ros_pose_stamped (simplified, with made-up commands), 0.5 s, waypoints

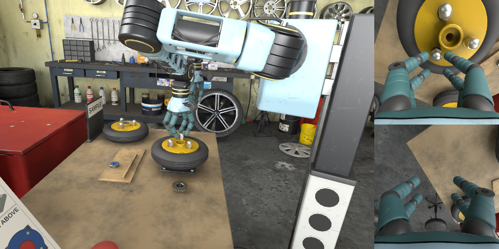R 445 -167 171, 0 0 -100, 3 100 0, 58, tips 18 -37 131, 19 37 131, -19 37 131, -19 -37 131. L 382 64 106, 0 0 -100, 45 89 0, 25, tips 19 20 131, 19 -21 131, -19 -20 131, -19 21 131. Base. Camera -8 779 426, 42 -84 -34, -89 -46 5
right_pose: {position: {x: 0.4450, y: -0.1666, z: 0.1707}, orientation: {x: 0.016, y: 1.000, z: 0.002, w: 0.001}}
right_gripper: {position: 0.0580}
right_thumb: {thumb_x: 0.0182, thumb_y: -0.0369, thumb_z: 0.1310}
right_index: {index_x: 0.0186, index_y: 0.0374, index_z: 0.1310}
right_middle: {middle_x: -0.0186, middle_y: 0.0372, middle_z: 0.1310}
right_ring: {ring_x: -0.0186, ring_y: -0.0369, ring_z: 0.1308}
left_pose: {position: {x: 0.3815, y: 0.0640, z: 0.1057}, orientation: {x: 0.231, y: 0.973, z: 0.000, w: 0.001}}
left_gripper: {position: 0.0247}
left_thumb: {thumb_x: 0.0185, thumb_y: 0.0204, thumb_z: 0.1309}
left_index: {index_x: 0.0186, index_y: -0.0205, index_z: 0.1309}
left_middle: {middle_x: -0.0186, middle_y: -0.0202, middle_z: 0.1311}
left_ring: {ring_x: -0.0186, ring_y: 0.0205, ring_z: 0.1313}
base: {forward: 0.0000, left: 0.0000, turn_left: 0.000}

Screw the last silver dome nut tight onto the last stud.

right_gripper: {position: 0.0583}
right_thumb: {thumb_x: 0.0186, thumb_y: -0.0377, thumb_z: 0.1305}
right_index: {index_x: 0.0186, index_y: 0.0378, index_z: 0.1309}
right_middle: {middle_x: -0.0186, middle_y: 0.0377, middle_z: 0.1310}
right_ring: {ring_x: -0.0186, ring_y: -0.0376, ring_z: 0.1308}
left_pose: {position: {x: 0.3779, y: 0.0588, z: 0.1058}, orientation: {x: 0.386, y: 0.923, z: 0.000, w: 0.000}}
left_gripper: {position: 0.0000}
left_thumb: {thumb_x: 0.0185, thumb_y: 0.0030, thumb_z: 0.1254}
left_index: {index_x: 0.0186, index_y: 0.0035, index_z: 0.1219}
left_middle: {middle_x: -0.0186, middle_y: 0.0037, middle_z: 0.1221}
left_ring: {ring_x: -0.0186, ring_y: -0.0038, ring_z: 0.1218}
base: {forward: 0.0001, left: 0.0000, turn_left: 0.000}
